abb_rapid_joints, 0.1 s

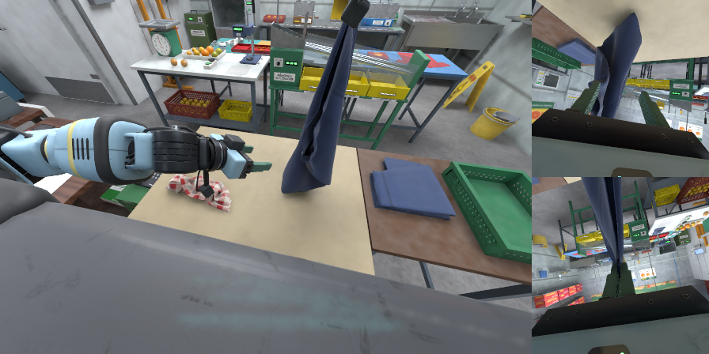R joints 127 18 -84 89 -119 85 -109, 564 -42 604, 87 1 -50, -1 100 0, 4. L joints 86 58 -84 140 38 -54 56, 418 115 310, 66 -51 -56, 62 78 2, 70. Torso joints 515. Base. Camera 90 18 636, 63 14 -77, 22 -98 0
T_ROB_R: MoveAbsJ [127.3,17.6,-84.3,89.1,-118.8,85.3,-109.0], vmax, fine, tool0;
T_ROB_R: g_MoveTo 3.7;
T_ROB_L: MoveAbsJ [86.4,58.4,-84.3,139.5,38.4,-53.7,56.3], vmax, fine, tool0;
T_ROB_L: g_MoveTo 69.6;
Set_torso [515.4];
Set_base [0.0,0.0,0.0];

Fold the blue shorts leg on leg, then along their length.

T_ROB_R: MoveAbsJ [127.3,17.6,-84.3,89.1,-118.9,85.2,-109.0], vmax, fine, tool0;
T_ROB_R: g_MoveTo 5.3;
T_ROB_L: MoveAbsJ [84.1,52.4,-83.2,141.6,31.1,-62.0,64.1], vmax, fine, tool0;
Set_base [0.0,-0.1,0.0];
